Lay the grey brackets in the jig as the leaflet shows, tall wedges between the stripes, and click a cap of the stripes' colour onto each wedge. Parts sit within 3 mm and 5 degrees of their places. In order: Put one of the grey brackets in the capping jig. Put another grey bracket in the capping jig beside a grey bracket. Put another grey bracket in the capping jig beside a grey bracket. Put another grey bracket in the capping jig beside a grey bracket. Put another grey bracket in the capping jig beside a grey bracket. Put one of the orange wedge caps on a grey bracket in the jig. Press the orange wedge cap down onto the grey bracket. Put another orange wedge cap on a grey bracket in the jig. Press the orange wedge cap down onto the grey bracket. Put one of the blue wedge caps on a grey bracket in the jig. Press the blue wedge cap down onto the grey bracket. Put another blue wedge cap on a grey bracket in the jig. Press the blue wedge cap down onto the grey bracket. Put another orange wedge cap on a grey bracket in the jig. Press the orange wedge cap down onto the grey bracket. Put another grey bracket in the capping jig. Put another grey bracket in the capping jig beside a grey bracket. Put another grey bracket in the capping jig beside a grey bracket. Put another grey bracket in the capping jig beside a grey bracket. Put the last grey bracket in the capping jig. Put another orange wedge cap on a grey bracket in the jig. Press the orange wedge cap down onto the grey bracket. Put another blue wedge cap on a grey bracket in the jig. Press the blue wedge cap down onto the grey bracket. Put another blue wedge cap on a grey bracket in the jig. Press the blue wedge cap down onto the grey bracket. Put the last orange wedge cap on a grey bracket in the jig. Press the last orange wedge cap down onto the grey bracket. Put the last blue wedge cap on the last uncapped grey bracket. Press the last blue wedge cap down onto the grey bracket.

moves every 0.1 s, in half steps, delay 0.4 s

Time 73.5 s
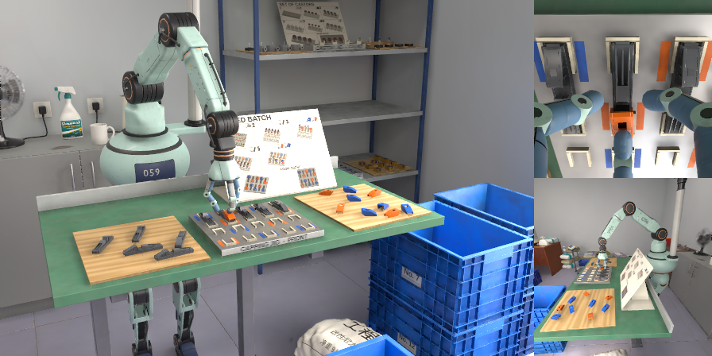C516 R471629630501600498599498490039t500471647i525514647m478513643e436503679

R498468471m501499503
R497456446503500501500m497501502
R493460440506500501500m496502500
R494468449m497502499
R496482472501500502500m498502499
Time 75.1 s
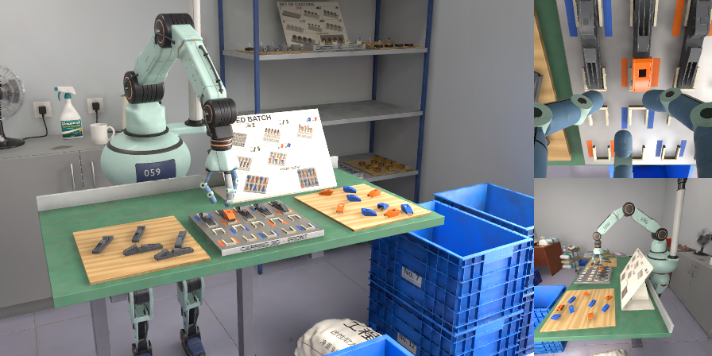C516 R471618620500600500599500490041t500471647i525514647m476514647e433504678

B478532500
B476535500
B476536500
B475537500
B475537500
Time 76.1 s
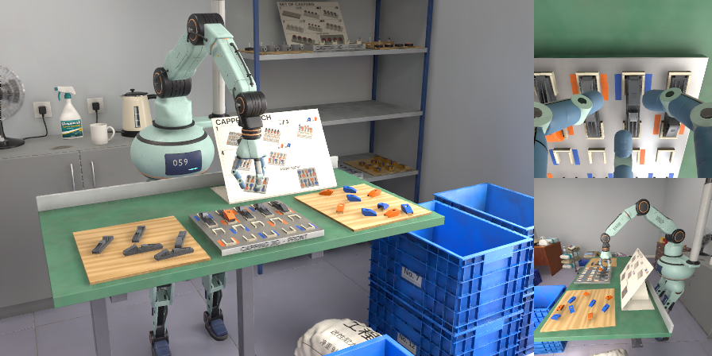C516 R492618654500600500599500490041t500471647i525514647m476514647e454504711

B486522500
B488517500
B491512499
B495507499
hold
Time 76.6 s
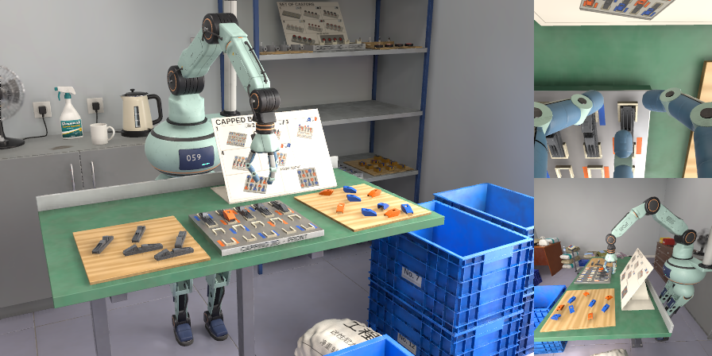C516 R502618671500600500599500490041t500471647i525514647m476514647e464504728

B500503501
B501506500
B500511500
B500516500
B499520500
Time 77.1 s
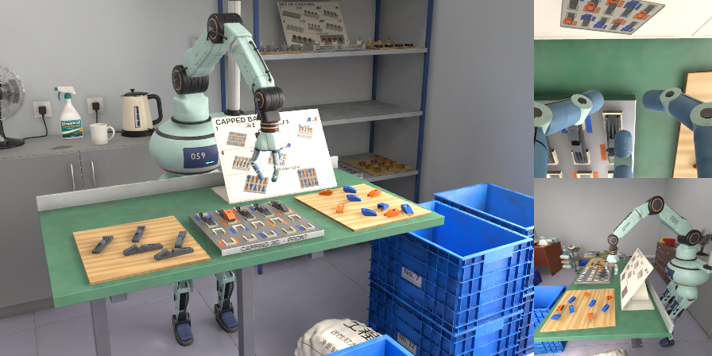C516 R505618675500600500599500489041t500471647i525514647m476514647e468504734

B500523499
B500526499
B500529500
B499531500
B500533500
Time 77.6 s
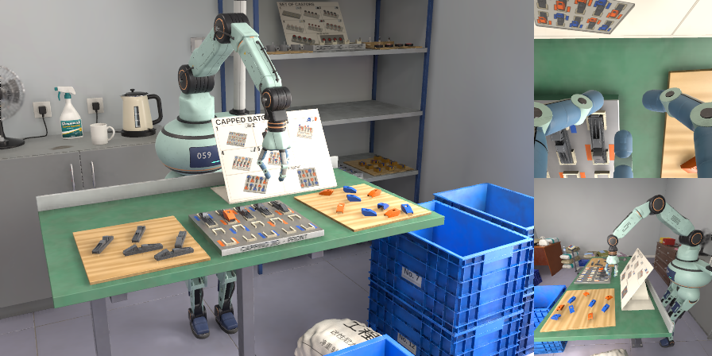C516 R512619679500600500599500489041t500471647i525514647m476514647e474504737

B500535499
B500537499
B500538499
B500538500
B499538500
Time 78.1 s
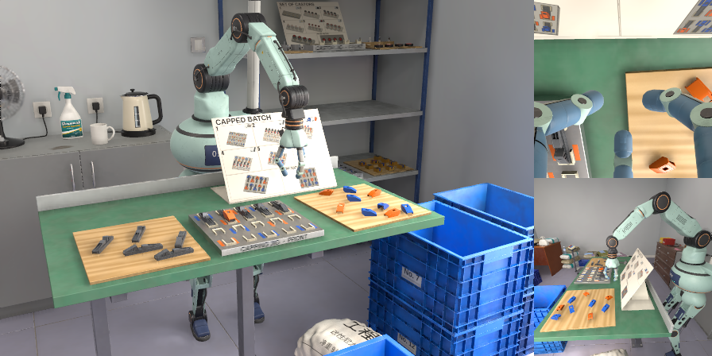C516 R527618685500600500599500489041t500471647i525514647m476514647e488504743

B499537500
B500537499
B500536499
B500534499
B500531500
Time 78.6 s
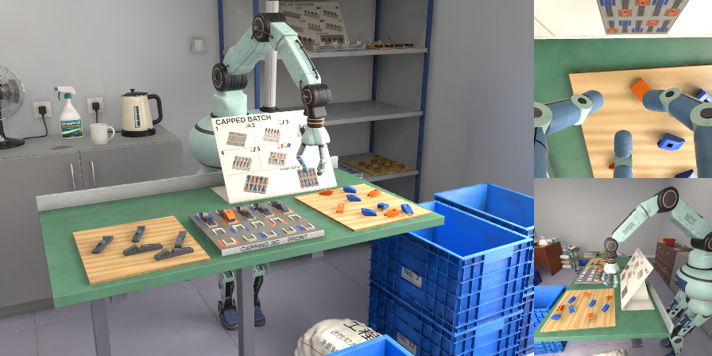C516 R545619694500600500599500489041t500471647i525514647m476514647e506504752

B500528500
B500525500
B500522499
B500519500
B500515500
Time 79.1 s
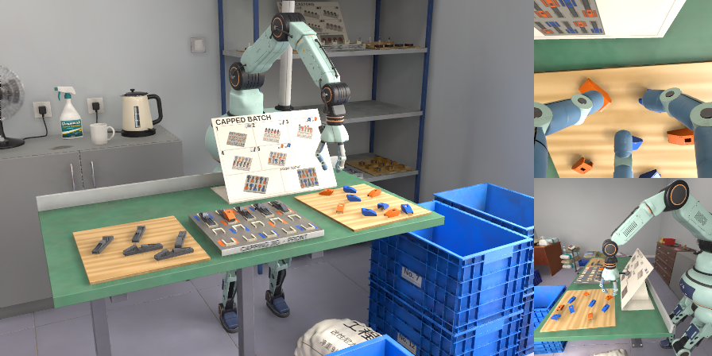C516 R562618701500600500599500489041t500471647i525514647m476514647e524504759

B500510500
B500506500
B501502500
B510502500
B524504500
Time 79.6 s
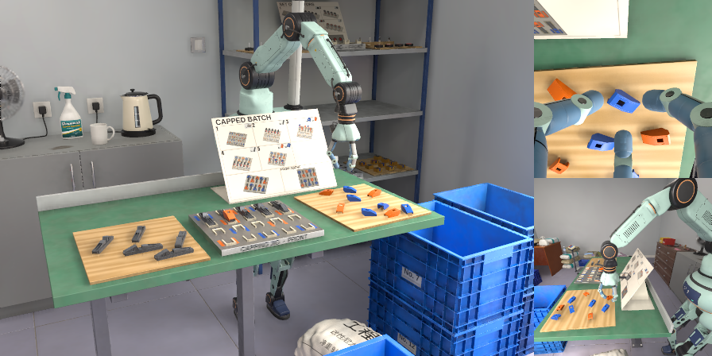C516 R571618706500600500599500489041t500471647i525514647m476514647e534504764

B539507500
B549509499
B552510499
B549509500
B538507500
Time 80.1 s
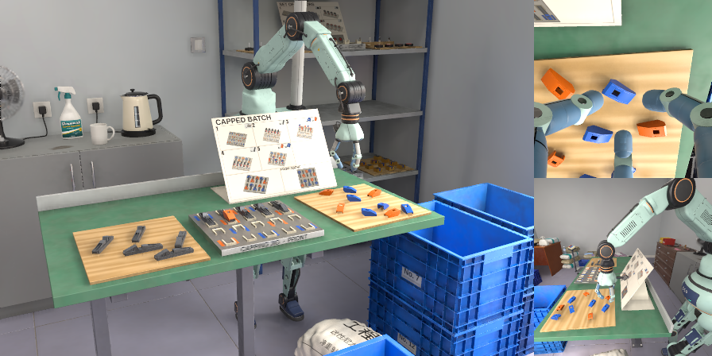C516 R575618701500600499599500489041t500471647i525514647m476514647e538504761

B523504500
B508502500
hold
hold
hold
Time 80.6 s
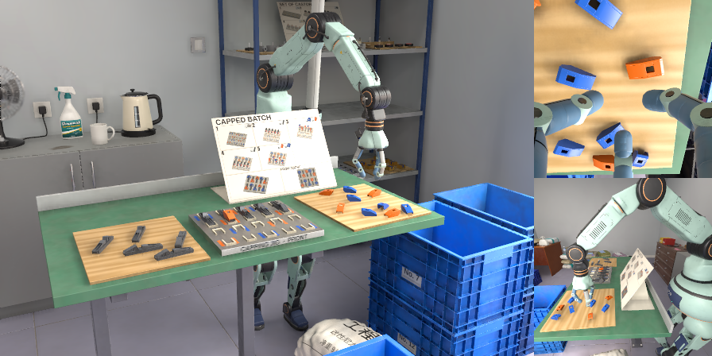C516 R590619679500600500599500489041t500471647i525514647m476514647e552504739

hold
hold
hold
R501504506500488500500
R504510510500472500500
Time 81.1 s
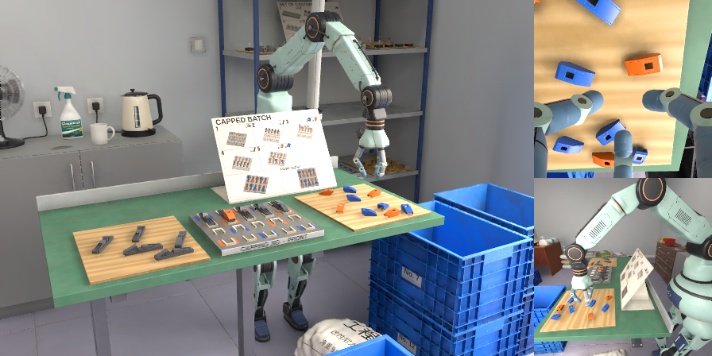C516 R590618679500600500599500489041t500471647i525514647m476514647e553504738

R506514517500450500500
R508516524500430500500
R508516528500424500500
R509516525498430501500
R504522518498448501500
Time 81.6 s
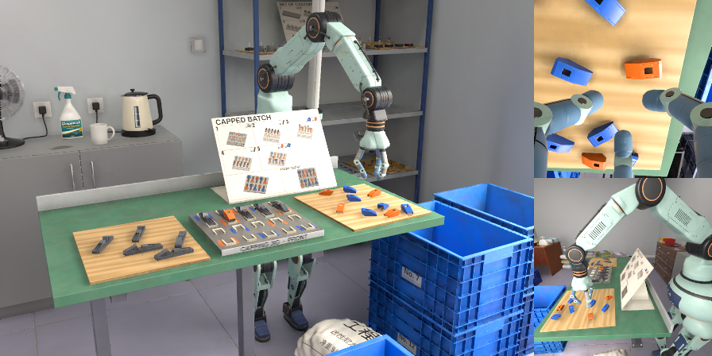C516 R591620680500600500600500503041t500471647i525514647m476514647e554504738

R502526511500468500500
R500518504
R501506502500496500500
hold
hold
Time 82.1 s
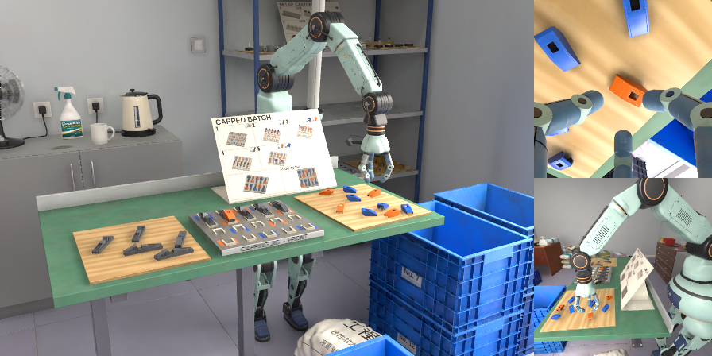C516 R592625686500600499581500558041t500471647i525514647m476514647e556504739

R500514500
R499528498
R499534498
R502532499
R500528500
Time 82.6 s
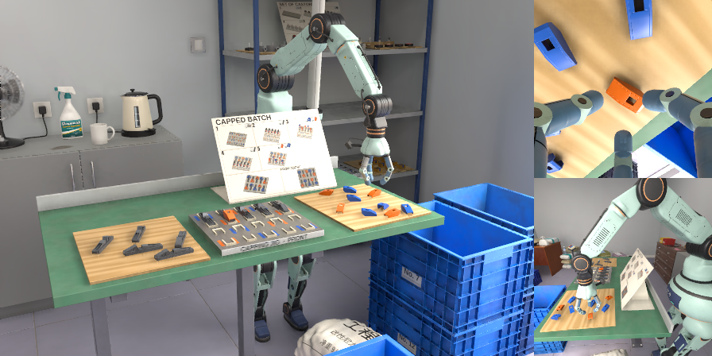C516 R593627687500600500579500561041t500471647i525514647m476514647e557505739

R500522500
R500514500
R500508500
hold
hold
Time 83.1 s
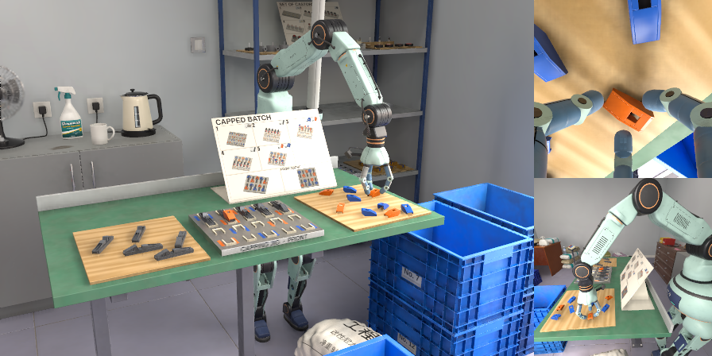C516 R593635687500600500579500561041t500471647i525514647m476514647e558510737

hold
Rt500495500i492495500m508495500
hold
Ri493496500
hold
Ri497499500
Ri496499499m503499499
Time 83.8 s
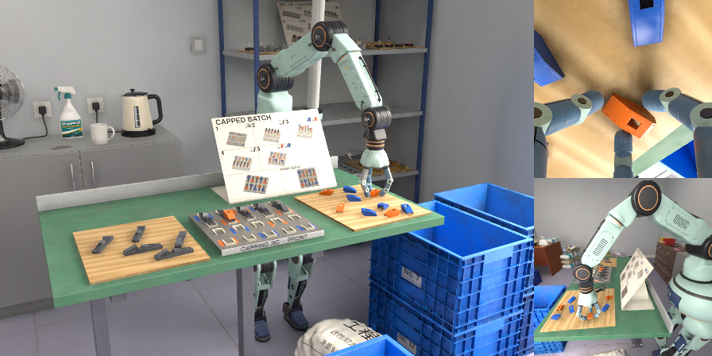C516 R592637687500600500579500561040t500471647i524513647m477514647e559511736

Ri494499498m504499498
Ri494499498m505499498
Ri493500497m506499497
Rm507499497
hold
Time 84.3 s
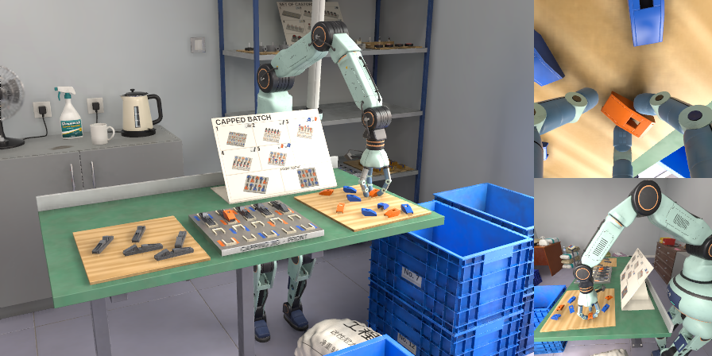C516 R593637687500600500579500561033t500467647i518509647m482510647e558511736

hold
R500482500
R498466501500502500500
R486460497500506500500
R470460490500514500500
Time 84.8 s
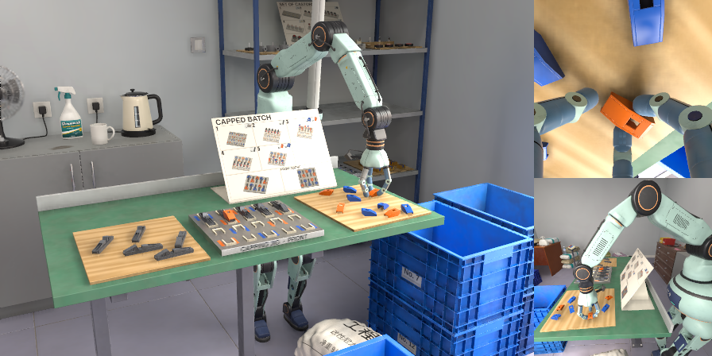C516 R593637687500600500579500561032t500467647i517510646m483509646e559511736

R448460481500524500500
R424462472500534500500
R401470465502544499500
R387478459503552501500
R385488459501554502500
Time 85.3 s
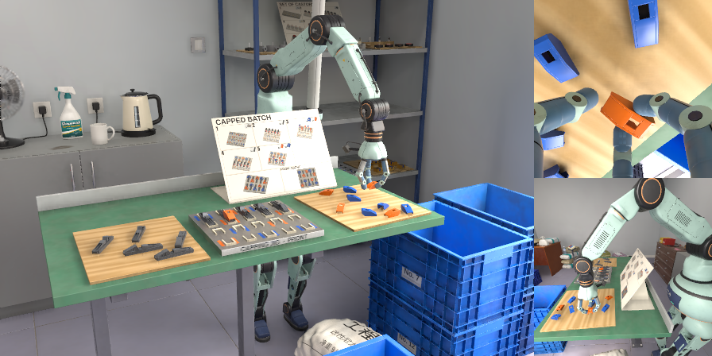C516 R589629686500600499582500557032t500467647i517510646m483509646e555505738

R385498459500552500500
R383500460500552500500
R383500460501554502500
R383500460499554503500
R385500459498552501500
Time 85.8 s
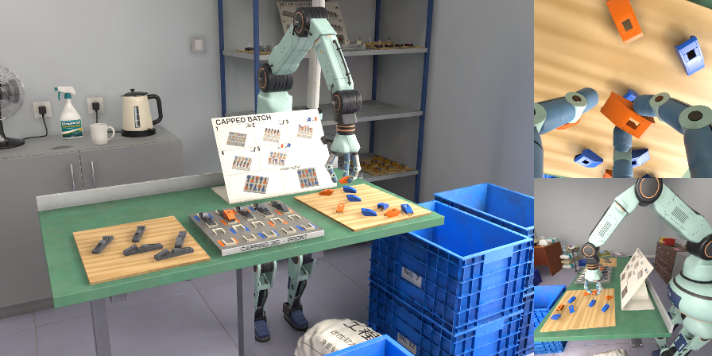C516 R563622676500600500598500519032t500467647i517510646m483509646e540499735

R382500458500554500500
R385500459500554500500
R385502459499552503500
R385500459499552503500
R385500459500552500500
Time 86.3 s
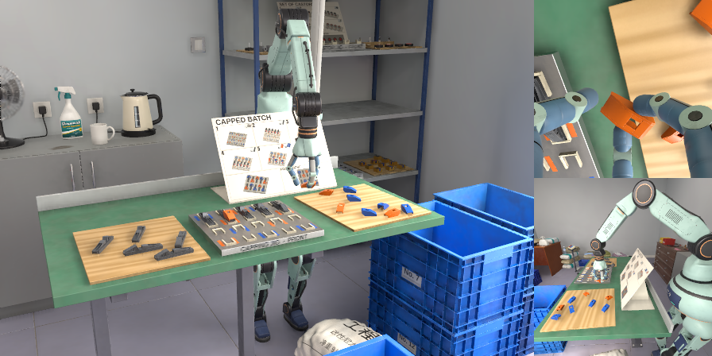C516 R532622665501600500595499469032t500467647i517510646m483509646e524501729

R386500460500552500500
R398502465498546501500
R418504471498538501500
R448514481498524501500
R469524489498514501500
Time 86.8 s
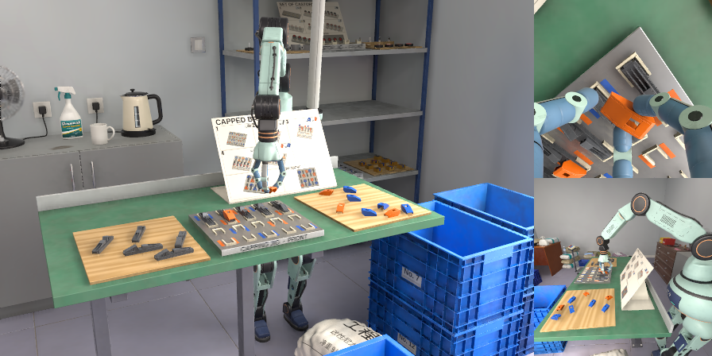C516 R500621654500600500568500427032t500467647i517510646m483509646e508509724

R485522495500506500500
R494512499500502500500
R500506500
hold
hold
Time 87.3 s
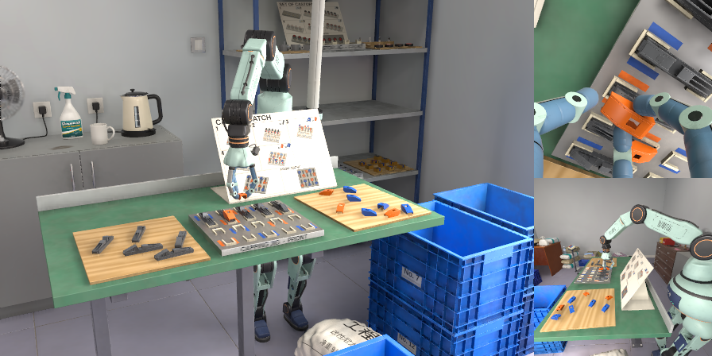C516 R481624647500600500543500410032t500467647i517510646m483509646e497519720

hold
R502510496
R504520495499498498500
R502522496500498496500
R499516498
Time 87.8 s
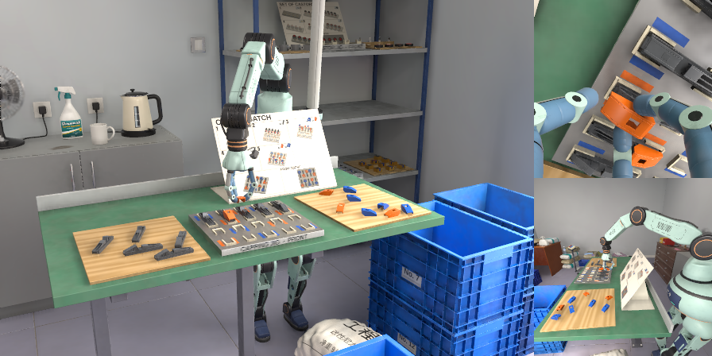C516 R480626647500600500543500410032t500467647i517510646m483509646e497520720

R500512500
R502508499
R500506500
R500502500
hold
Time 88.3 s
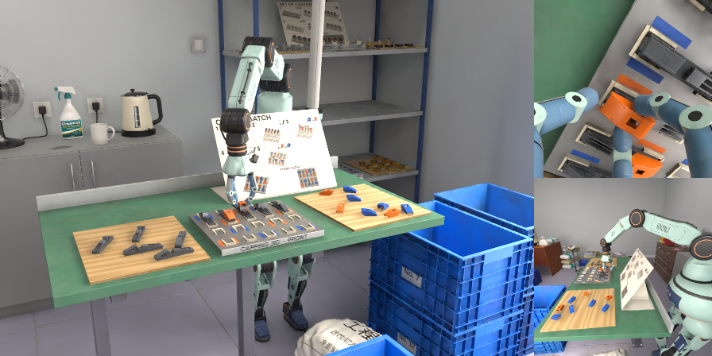C516 R481630646502600500543499410032t500467647i517510646m483509646e496523719

hold
Rt500505500i508504500m491505500
Ri509505499m493504498
Rm493504498
Ri506503500m494504500
Ri501501501m497502502
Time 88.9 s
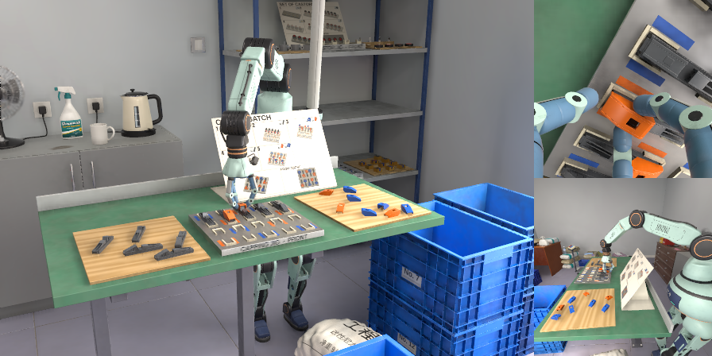C516 R481631646502600500543499410032t500467647i517510646m483509646e496524718

Rm499501502
Rm501499501
hold
hold
R500486500m501500500
R502474499
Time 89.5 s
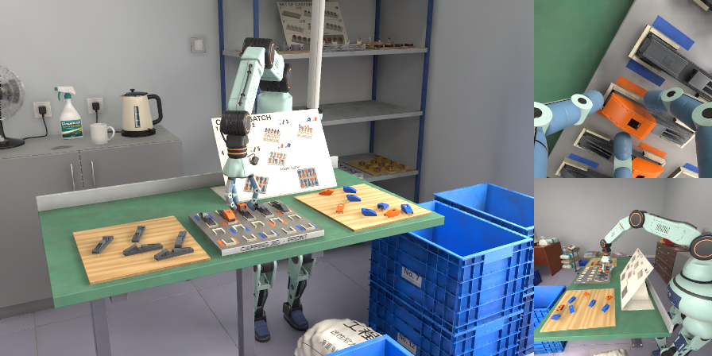C516 R481631646502600500543499410042t500471647i525515647m474514646e496524718

R508476483501502502500
R515488464500504504500
R517498463
R512502474499502503500
R506508487
R502514496
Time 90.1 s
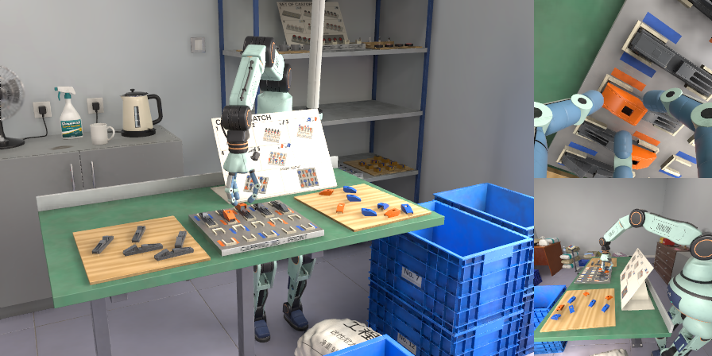C516 R482627644501600500542499409041t500471647i525515647m475514646e497523719

R500520500
R500528500
R500528500t500500501
Rt500499502
R501524497t500498504
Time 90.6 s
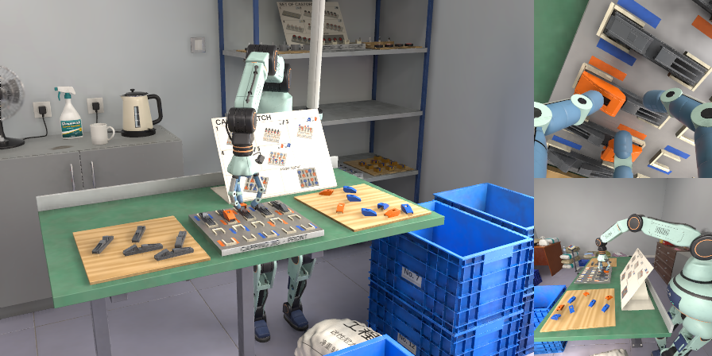C516 R484628639499600500541500409041t500472646i525515647m475514646e499530716

Rt500497505
R501522497t500496505
R500504500499500498500t500495504
R503486501t500494502
R514470503497504499500t500493500
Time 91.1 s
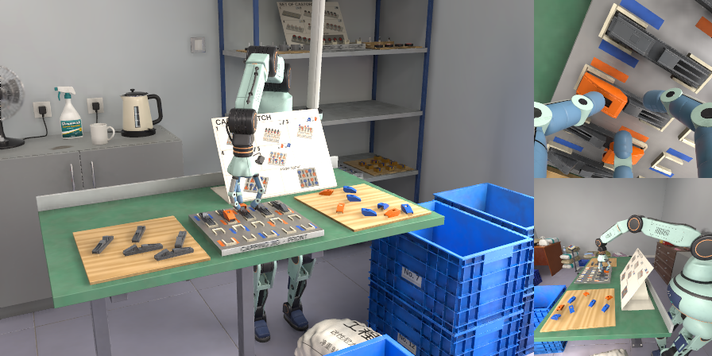C516 R484628639499600501541502409040t500473646i525515647m475514646e499531716

R529458505497508502500t500500497
R554472511498514501500t500503497
R577490511497520499500t500504498
R596498513497526499500
R610498518497528499500
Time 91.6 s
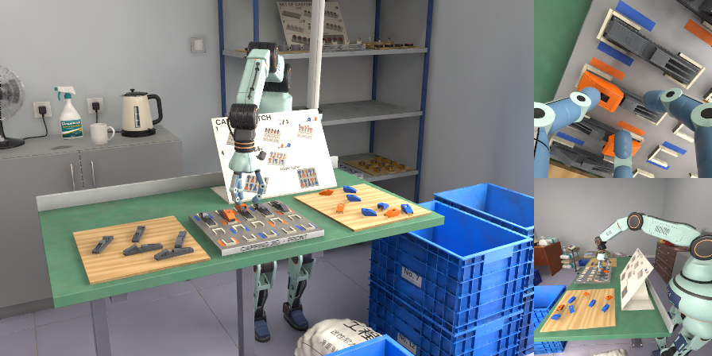C516 R486624640498600501539501408044t500467649i525515647m475514646e500527717

R616500520498530501500
R618500519498532501500
R615500518499530498500
R613500519498530497500
R613500519497530499500
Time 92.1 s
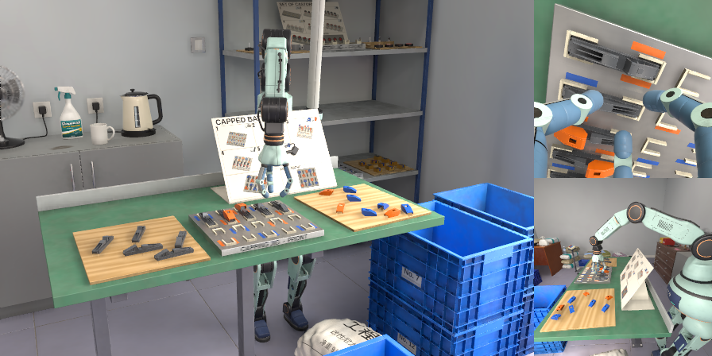C516 R510621644498600499518499402042t500471647i525515647m475514646e512517720

R613500519497530499500
R618500519497530499500
R615500518496530498500
R615502518496532498500
R613502519499530498500
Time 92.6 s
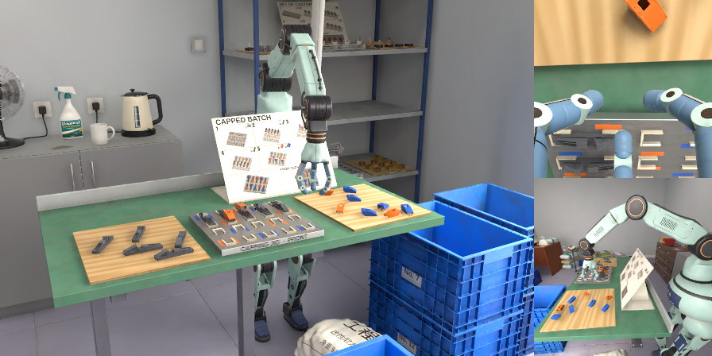C516 R541621649497600497489497401042t500471647i525515647m475514646e528514723

R618510519499530498500
R612520517496530498500
R597526515496526498500
R577528513497520499500
R553530509499514498500
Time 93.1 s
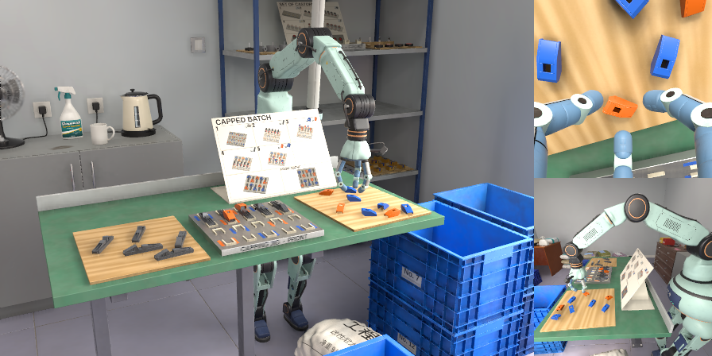C516 R573622654496600496461495408042t500471647i525515647m475514646e544516726

R532528506499508498500
R515518502499504498500
R504506500
hold
hold
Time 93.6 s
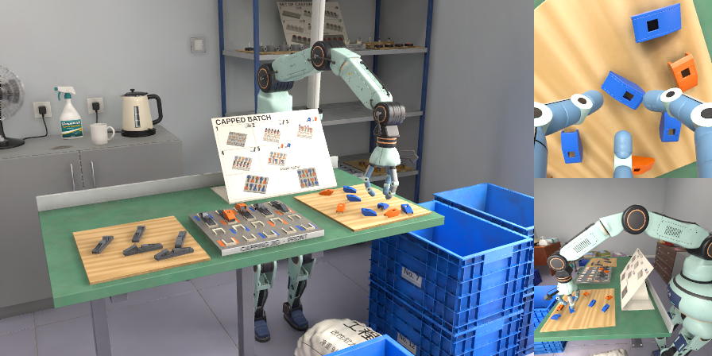C516 R594629657495600495444493417042t500471647i525515647m475514646e557527728

R500514500
R501526502
R501528502
R500520500
R498514501
R498508501
